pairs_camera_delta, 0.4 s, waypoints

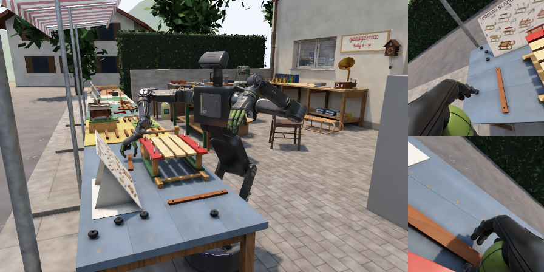R -464 120 1752, -1 97 25, -96 6 -27, 41, tips 15 18 124, 24 75 125, 6 74 126, -10 40 66, -22 39 60. L 158 -49 1302, 0 97 26, 69 -19 69, 96, tips 15 12 123, 21 -106 124, 4 -106 125, -13 -107 122, -28 -104 102. Base. Camera 592, 0 -97 -25

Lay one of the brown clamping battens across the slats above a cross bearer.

R: position x=+1 y=+22 z=+5 rotation rx=+0.3 ry=-0.1 rz=+0.2 grip=-13 thumb thumb_x=+1 thumb_y=+6 thumb_z=-1 index index_x=+0 index_y=-3 index_z=+0 middle middle_x=+0 middle_y=-3 middle_z=-1 ring ring_x=+0 ring_y=+1 ring_z=+0 little little_x=+0 little_y=+0 little_z=+0 | L: position x=+0 y=+0 z=+0 rotation rx=+0.0 ry=+0.0 rz=+0.0 | base forward=+0 left=+0 turn_left=+0.0
